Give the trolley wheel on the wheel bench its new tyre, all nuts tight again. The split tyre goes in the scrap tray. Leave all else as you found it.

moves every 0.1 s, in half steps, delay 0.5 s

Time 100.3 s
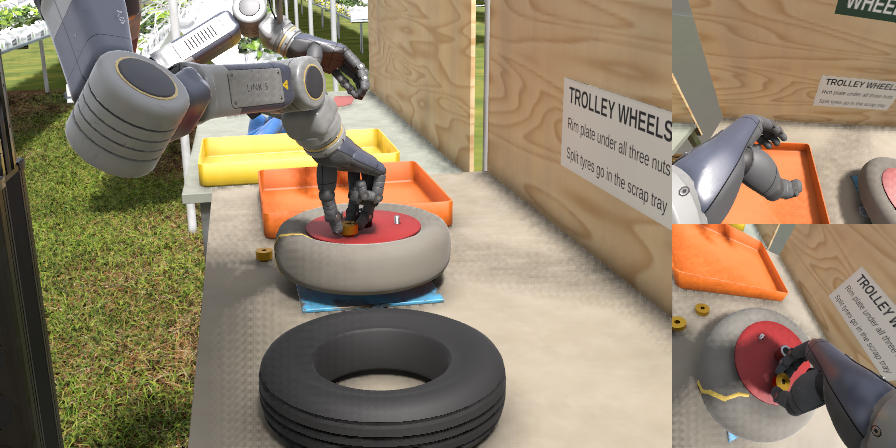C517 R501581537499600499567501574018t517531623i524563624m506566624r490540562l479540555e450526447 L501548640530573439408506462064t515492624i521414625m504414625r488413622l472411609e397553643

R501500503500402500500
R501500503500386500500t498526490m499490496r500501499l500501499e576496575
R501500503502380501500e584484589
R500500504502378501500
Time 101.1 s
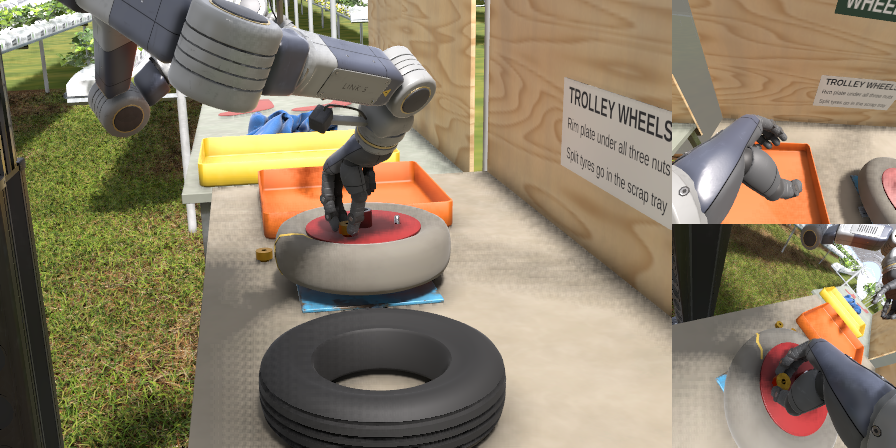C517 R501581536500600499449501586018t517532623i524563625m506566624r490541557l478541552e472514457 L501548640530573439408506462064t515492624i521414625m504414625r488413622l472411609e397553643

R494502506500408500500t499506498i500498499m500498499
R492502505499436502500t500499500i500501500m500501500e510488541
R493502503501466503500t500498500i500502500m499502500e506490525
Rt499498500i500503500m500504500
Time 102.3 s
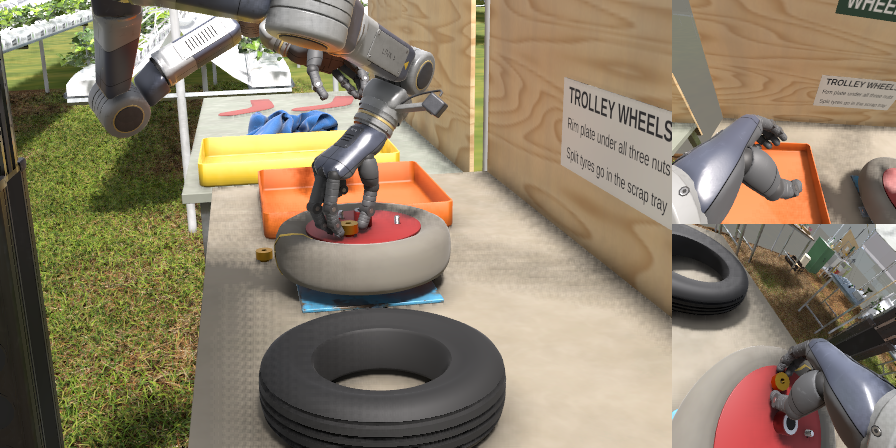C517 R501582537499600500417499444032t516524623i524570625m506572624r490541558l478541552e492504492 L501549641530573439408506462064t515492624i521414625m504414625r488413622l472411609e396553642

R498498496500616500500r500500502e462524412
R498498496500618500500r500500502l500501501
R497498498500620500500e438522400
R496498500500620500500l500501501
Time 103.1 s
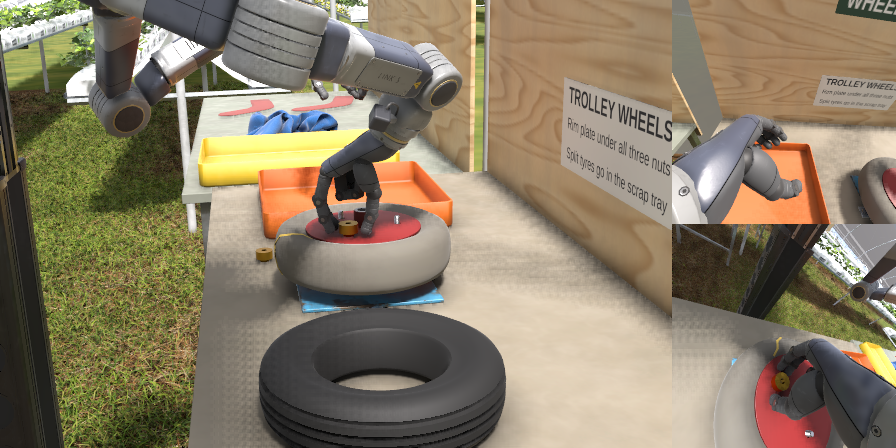C517 R501582537500600500410500543036t515521624i524572626m506572625r490540565l479538558e483511471 L501549641530573439408506462064t515492624i521414625m504414625r488413622l472411609e396553642

R503498499500580500500e465496472
R510498499499578497500m499503501e458528484
R509502501498576499500m498505502e455552497
R505504499499576502500t500504500i500496500m499503502e452572511
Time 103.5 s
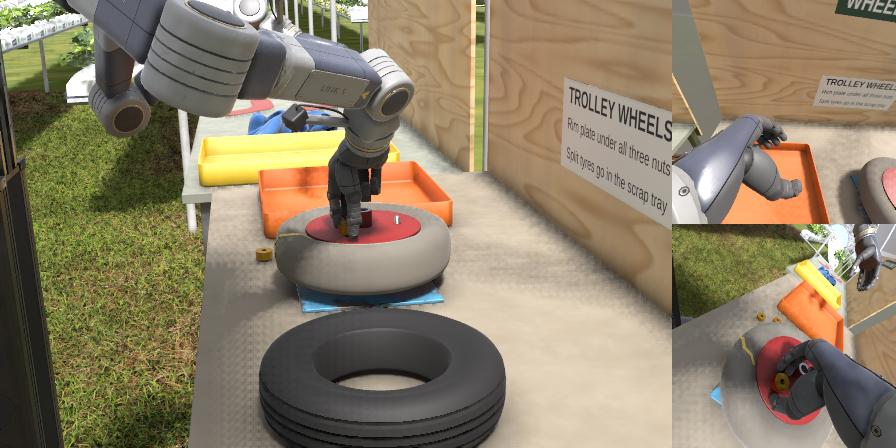C517 R501581537499600500486500599036t515521624i524572626m506572625r490540566l479539559e467514452 L501548640530573439408506462064t515492624i521414625m504414625r488413622l472411609e396553643

R498504499497582501500t500511500i500494500
R494502499498592499500i500494500m500499500
R494500499498590499500t500505500i500494500
R496500500498574499500t501502499i500498499m500497499
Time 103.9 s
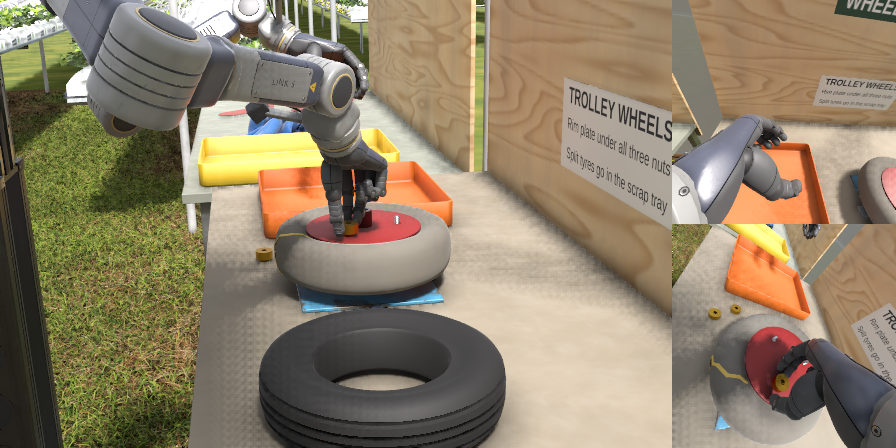C517 R501580537500600500543500590035t515521624i524572626m507569624r490540566l479539559e457515445 L501548640530573439408506462064t515492624i521414625m504414625r488413622l472411609e397553643

R498502499497540501500t502513496i499494498m500492497r500500498l500500499
R499502497497492501500t503523492i498489496m500487496r500500497l501500497
R502500497498450499500t503524491i498489496m500489496
R502498497498420499500t502524491i498489497r500500497
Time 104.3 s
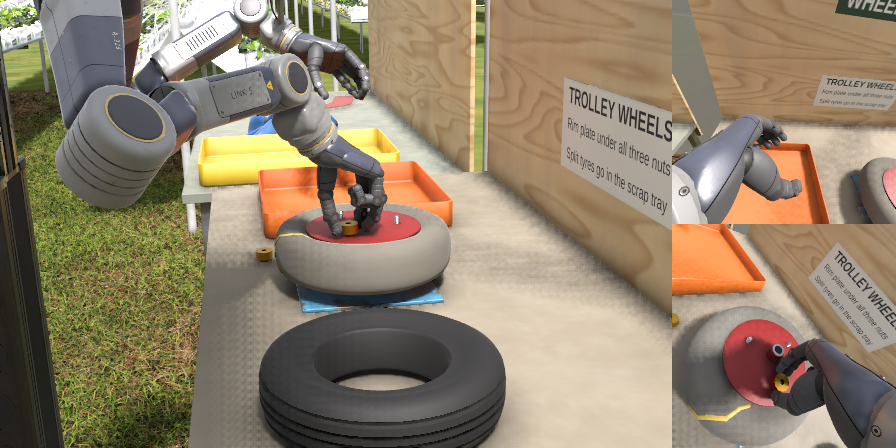C517 R501581537499600501588500547026t514528625i524566626m506571626r490540566l479539559e445534451 L501548640530573439408506462064t515492624i521414625m504414625r488413622l472411609e397553643

R502498497500408500500t502527489i499488496m499491496r500500497l501500498
R503498499500412500500t501528489i498487496m499490496l500500498
R503498499500422500500r499500497l500500498
R502498501501426498500l500500498
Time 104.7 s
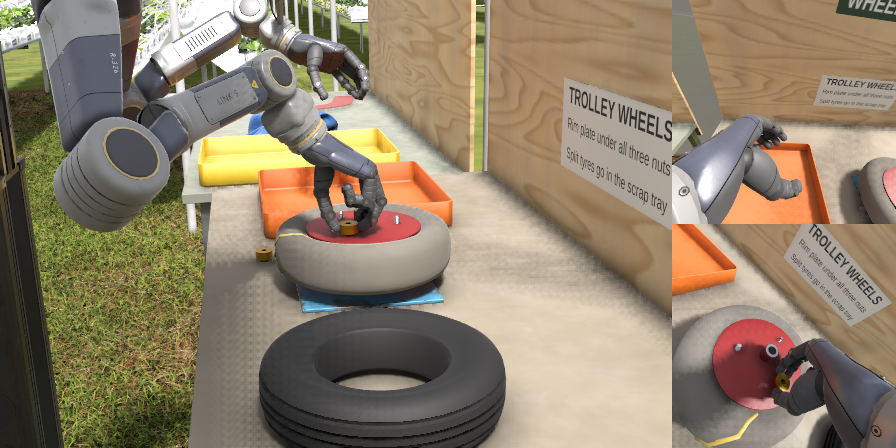C517 R501581537499600501594500533020t515530624i523564625m506566624r490540564l479539557e441543459 L501549641530573439408506462064t515492624i521414625m504414625r488413622l472411609e397553643

R502498501503428499500r500500497l500501498
R502498501503426499500
R499498502503424499500
R498500503500414500500t500527489m501491496r500501498l500501499
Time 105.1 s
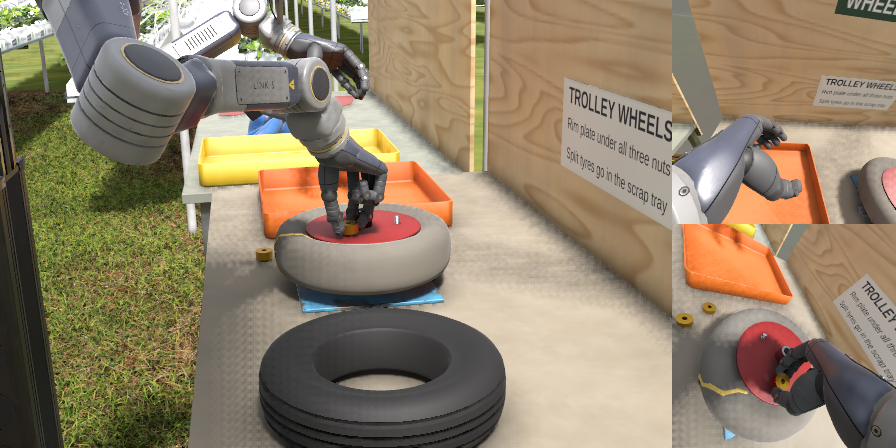C517 R501581537499600499556501583019t516531624i524564625m505565624r491540561l479539555e452523446 L501548640530573439408506462064t515492624i521414625m504414625r488413622l472411609e397553643

R501500503500398500500e565504562
R501500503502384501500
R501500503502378501500t500527489m500489496r499501499l500501499e581486595
R498500503500378500500
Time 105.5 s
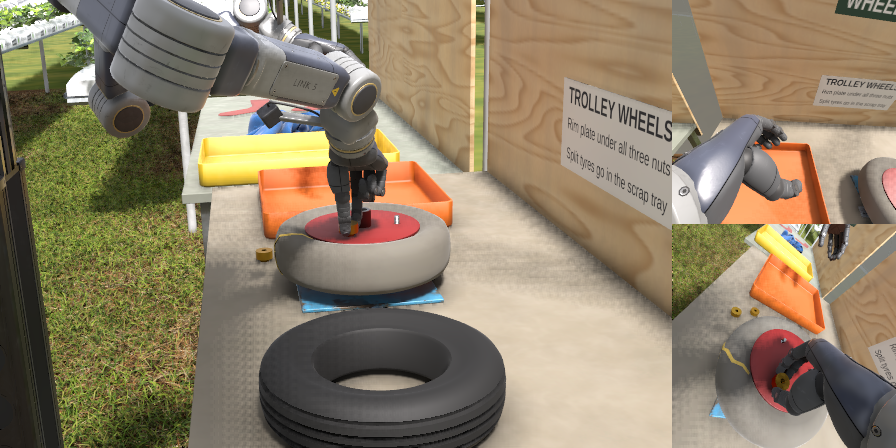C517 R501581536500600500505500600019t516531624i523565625m505565624r490540558l479540553e462511447 L501548640530573439408506462064t515492624i521414625m504414625r488413622l472411609e397553643

R498502503501378498500e566474604
R498502503502378501500r500502499
R495502504502378501500e543472600
R495502504500390500500t500515495i499493498m500494498r500501500
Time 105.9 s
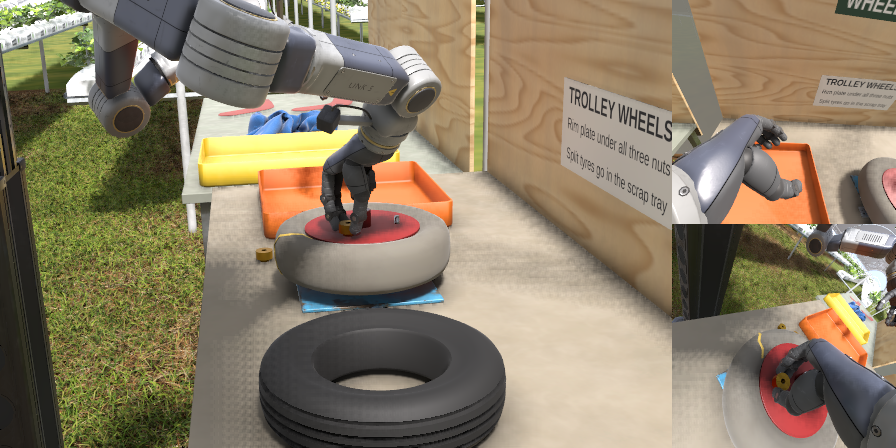C517 R501581536500600500443500582019t515531624i523564625m506566624r490541557l478541552e474513458 L501548640530573439408506462064t515492624i521414625m504414625r488413622l472411609e397553643

R493502503499416502500t500502500i500499500m500499500r500499500
R495502501501456503500t500499500i500502500m500501500
R495502501502506501500t500498500i500503500m500503500r500499500e502498504
R496502500500554500500t499498499i500504500m500504500
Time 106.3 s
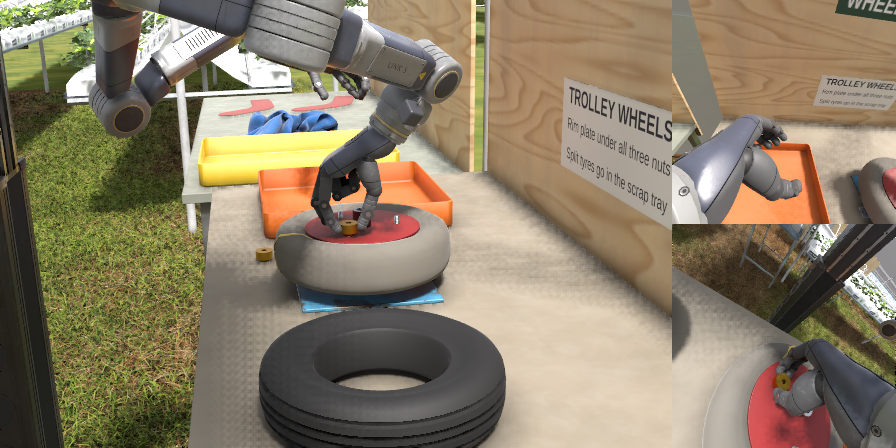C517 R502581536500600500400500495019t514531624i523564625m506566624r490543556l478542551e488508479 L501549641530573439408506462064t515492624i521414625m504414625r488413622l472411609e396553643

R497498498500590500500t500494500i500506500m500506500r500499502l500499501
R498498496500610500500t501493500m500503501r500497503l500498504e470526422
R498498496500618500500t501495501r500499506l501497504
R497498498500620500500l501499505e448522404
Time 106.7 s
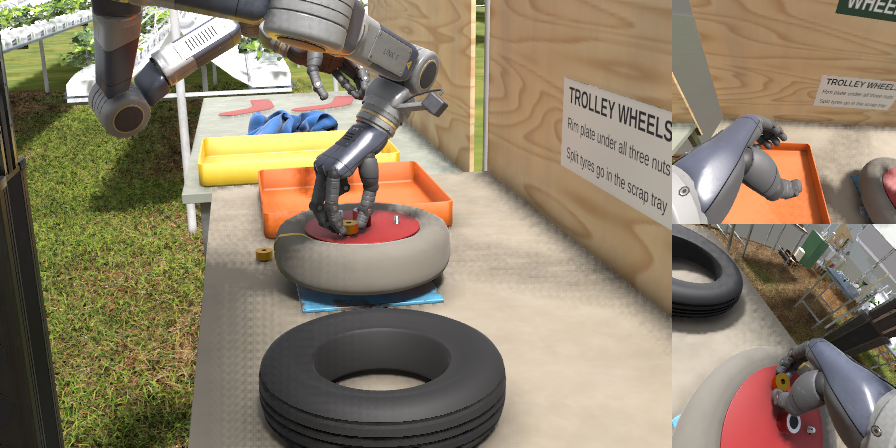C517 R502581537500600500413500450023t514528624i523566625m506567624r490542556l478542551e492504491 L501549641530573439408506462064t515492624i521414625m504414625r488413622l472411609e396553642

R498496499502620501500r500500503
R498496499500618500500r500500502l500500503e426516405
R496498500500618500500m500501500r500500502
R496498500500610500500r500500502l500500502e429500428
